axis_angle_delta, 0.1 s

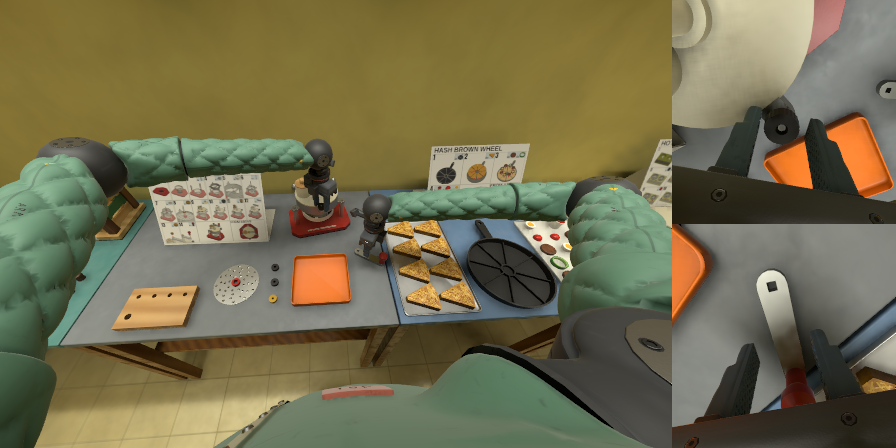R 586 -262 58, 0 0 -100, 71 -71 0, 45. L 740 -117 171, 0 0 -100, -80 -60 0, 38. Base. Head -14 47. Camera 142 -24 738, 65 -16 -74, -24 -97 0

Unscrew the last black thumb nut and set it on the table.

right position: 0.0 0.0 0.0
left position: 0.0 0.0 0.0; rotation: -0.12 -0.67 -0.73 0.4
base: 0.0 0.0 0.0
